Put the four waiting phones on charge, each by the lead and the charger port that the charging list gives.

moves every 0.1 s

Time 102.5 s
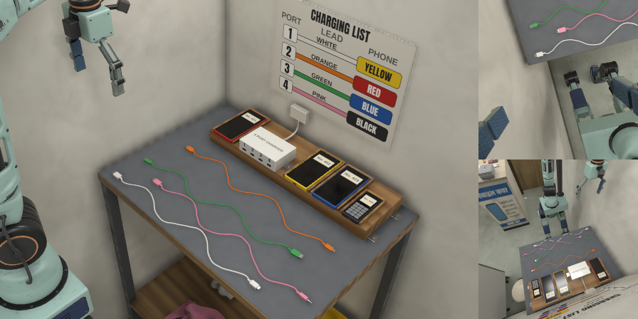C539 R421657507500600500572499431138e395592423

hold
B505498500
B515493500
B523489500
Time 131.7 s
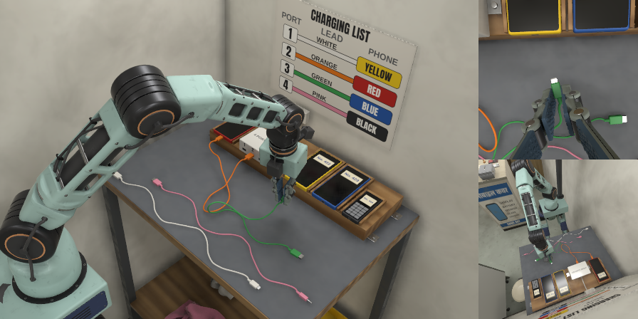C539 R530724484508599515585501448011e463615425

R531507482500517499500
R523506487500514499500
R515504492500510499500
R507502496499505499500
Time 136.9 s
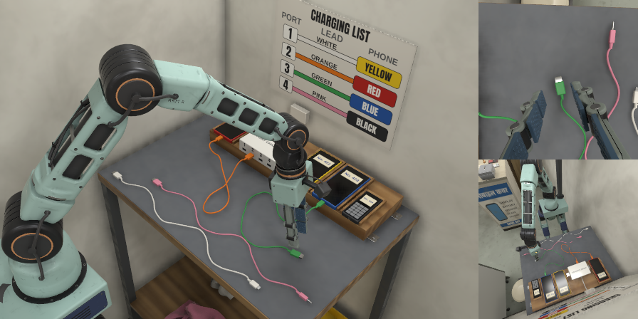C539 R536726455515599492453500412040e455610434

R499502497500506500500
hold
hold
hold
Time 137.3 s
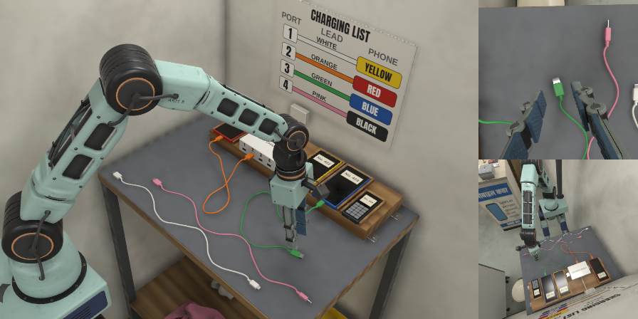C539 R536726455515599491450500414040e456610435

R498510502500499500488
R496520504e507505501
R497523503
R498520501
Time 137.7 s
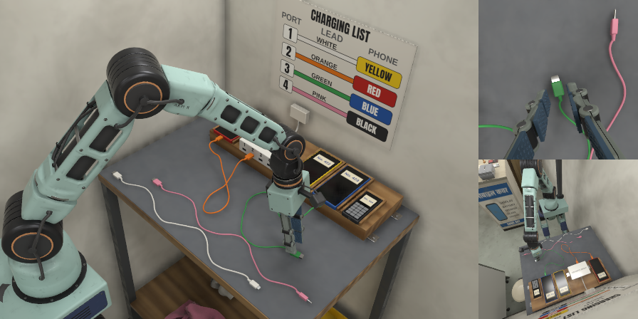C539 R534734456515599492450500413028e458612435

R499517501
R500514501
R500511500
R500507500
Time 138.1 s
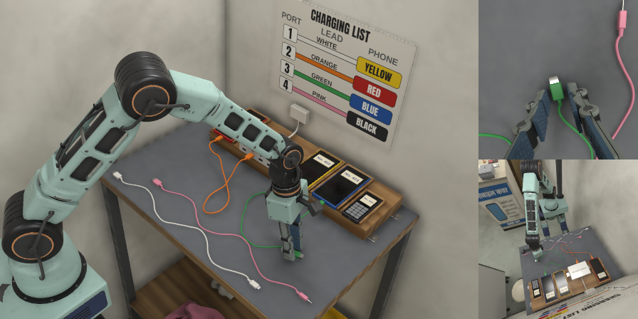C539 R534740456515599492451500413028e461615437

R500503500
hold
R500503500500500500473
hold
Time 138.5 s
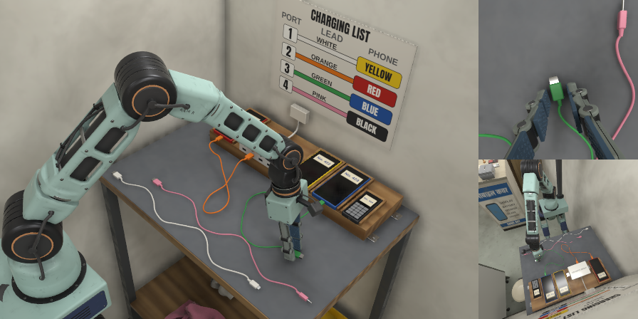C539 R534740456515598491451500413027e461615437

hold
R500502501
hold
hold
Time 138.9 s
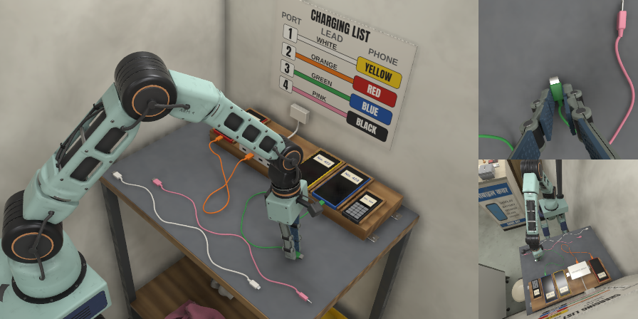C539 R534740456515598491451500413015e461615437

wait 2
R500496501
R500489501
R499481502500496500500
R497475504500490500500
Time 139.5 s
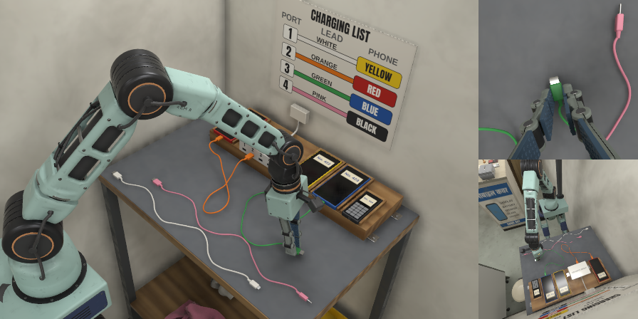C539 R534736456515598492453500412015e459613436

R493471511500485500500
R489468519500483500500
R486471525500482500500
R484476529500482501500
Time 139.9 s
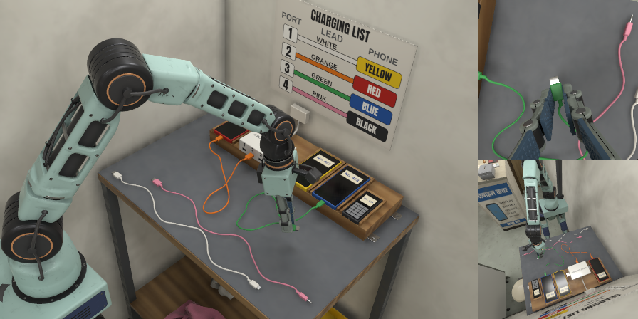C539 R531724462517598495472500404015e451607434

R482481533500482501500
R481486535500481500500
R479491536500481500500
R480496536500482500500e497499503
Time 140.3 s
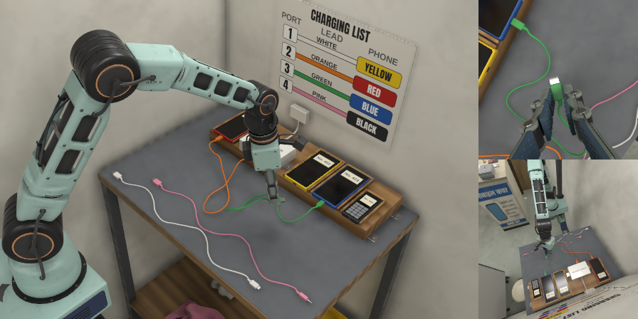C539 R523716477518598500501500400015e446604435

R480500537500481500500
R479504536500482501500
R479506537501482501500
R480508537501481500500
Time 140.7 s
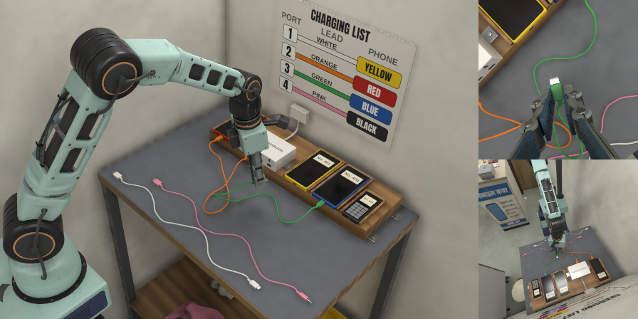C539 R513717495516599505532500405015e446605438

R480511535500481500500
R480512535500482500500
R482511532501482500500
R486510526501483500500
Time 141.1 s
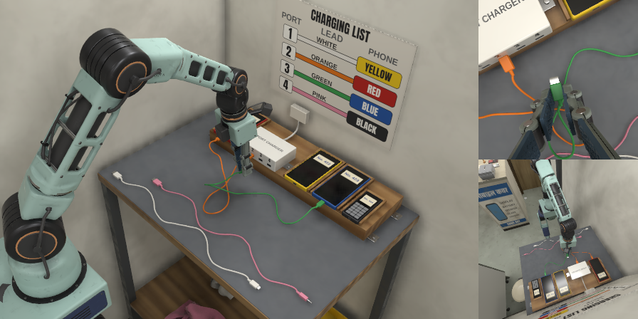C539 R505721509514599509555500416015e449608443

R489508519501485500500
R493506512500488500500
R497503505500494500500
R499501502
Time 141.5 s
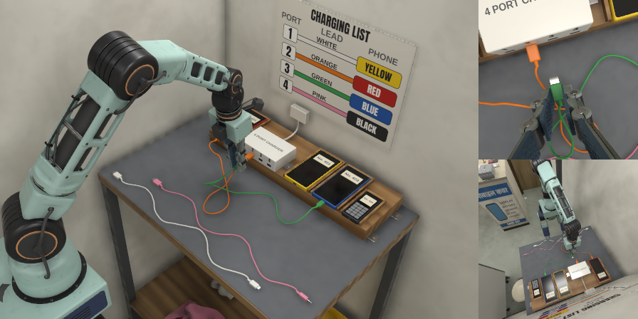C539 R501725516512598512571500429015e451610445

hold
hold
R509503503
R517506507
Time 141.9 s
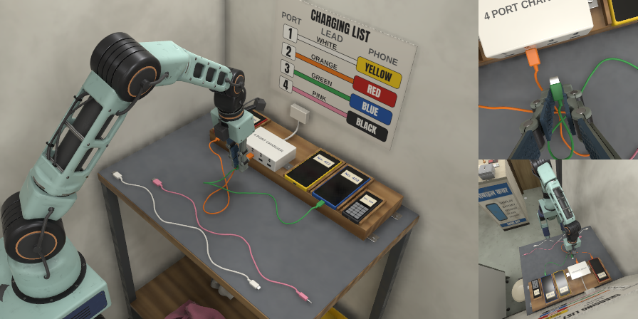C539 R503725517512598512571500429015e452611446

R519507509
R516505509e513512505
R513503509
R511502508
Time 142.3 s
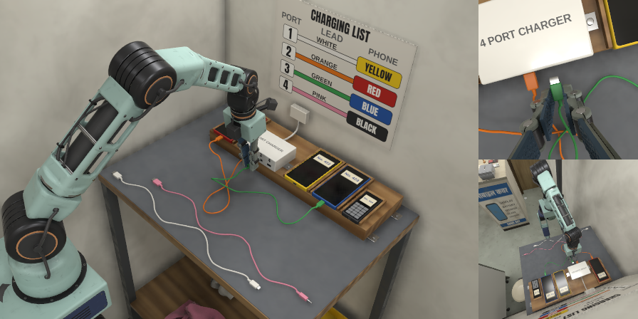C539 R510727521512599512571500429015e458616448

R508500507
R506500506
R505500505
R505500505
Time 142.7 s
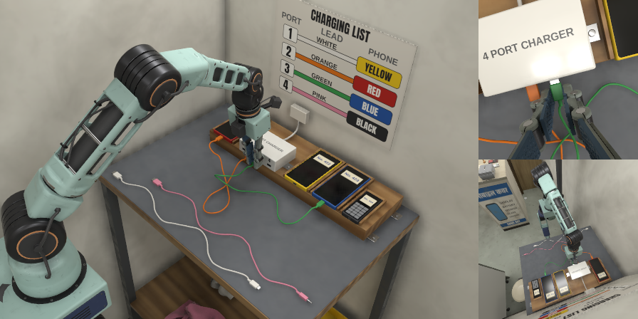C539 R513728524512599512571500429015e460619450

R507500508
R510500510501500499500
R509500509
hold
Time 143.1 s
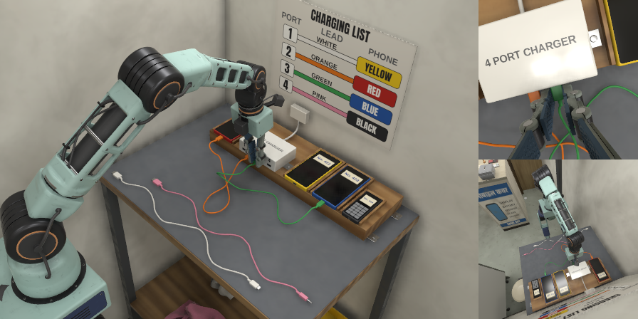C539 R514728525511599511571500429015e461621452

hold
hold
hold
hold
R502500502
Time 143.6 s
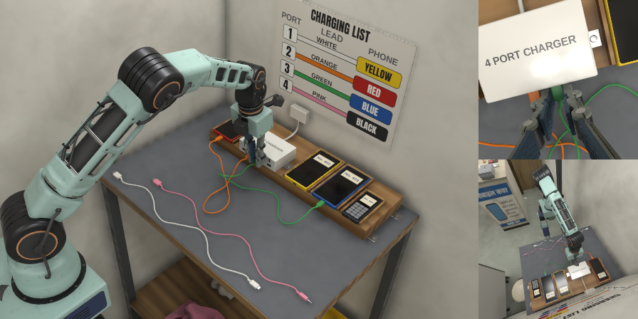C539 R514728525511599511571500429015e461621452

R498500498
hold
R498499498
hold
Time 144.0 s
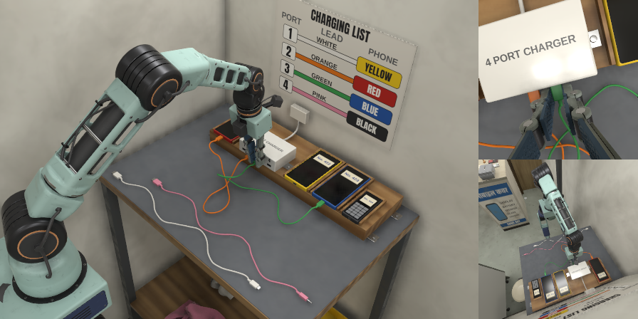C539 R514728525513598513571500429015e460619451

hold
R498499498500500501510
R498499498500500501506
hold
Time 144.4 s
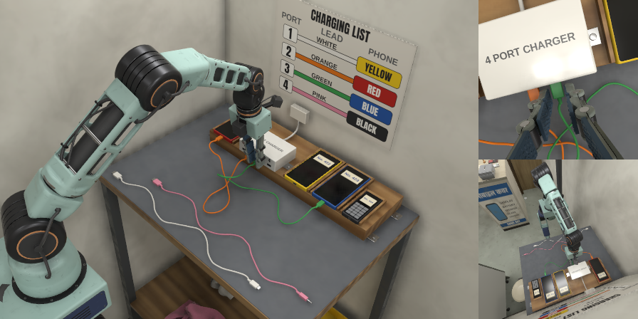C539 R513727524512598513571500429021e460619451

hold
R500496500
R499487499
R497482498500497500500
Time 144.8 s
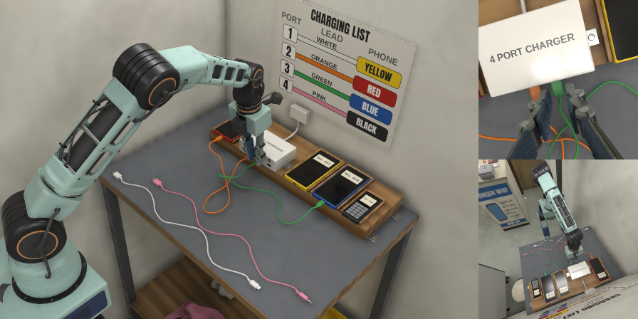C539 R513724524512598513571501430021e459618450

R494482496500493500500
R488484495499489500519
R481484495500485500500
R475486495500482500500
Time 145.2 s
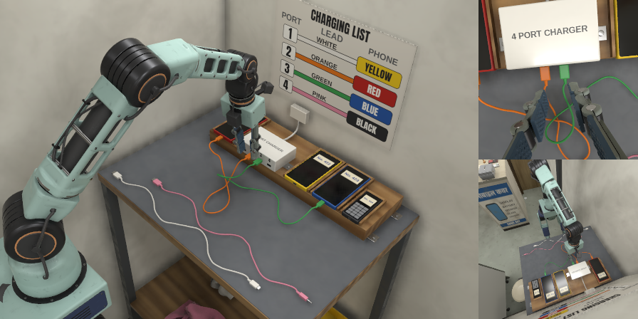C539 R506716522510598515583500445038e456613445

R472489495500482500500
R471493497500482500500
R470496498499482500500
R469499498499483501500e495494490
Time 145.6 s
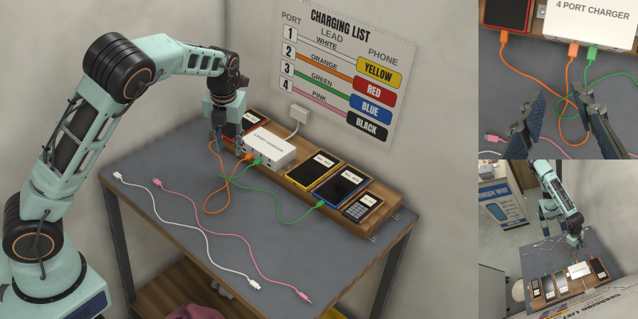C539 R495714521507598517594499467040e451608440

R469501498500483501500
R470504498500482501500
R470505499500482500500
R470506499500482500500
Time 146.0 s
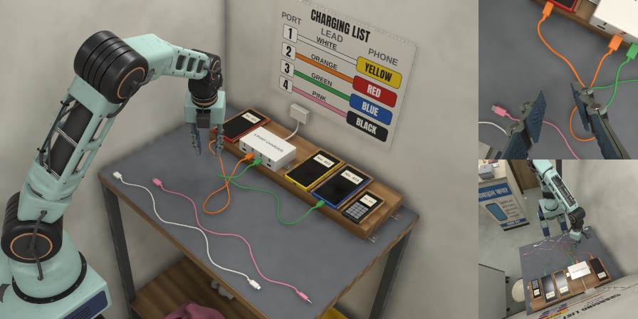C539 R480715520501598518600499497040e448606436

R470506498500483501500
R471507498499483501500
R471508498499482500500
R470509498500482500500
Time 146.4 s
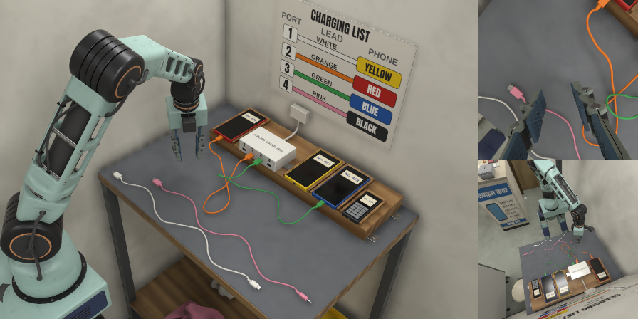C539 R468718519497599517598499520040e447605435

R470510498500482501500
R471510498500482501500
R472510499500483500500
R473510498500483500500
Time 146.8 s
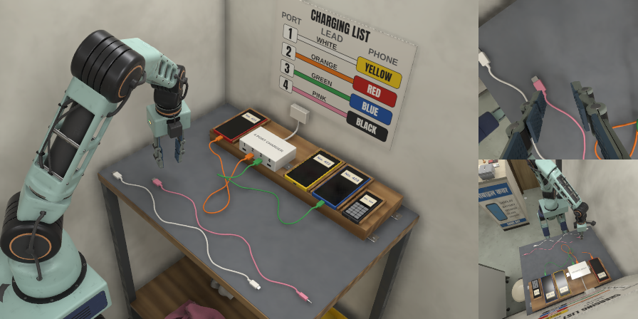C539 R454723519492599515587499549040e447605436

R476509498500483501500
R481507499500484501500
R487506499500487500500e509506502
R492503500500492500500
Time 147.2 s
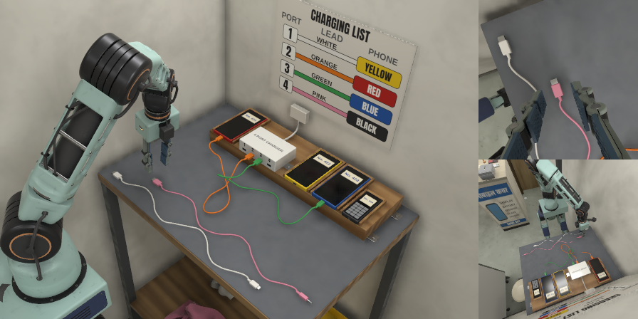C539 R446726518489598513574500567040e450607437

R498501500500497500500
hold
hold
R501510497500498500487
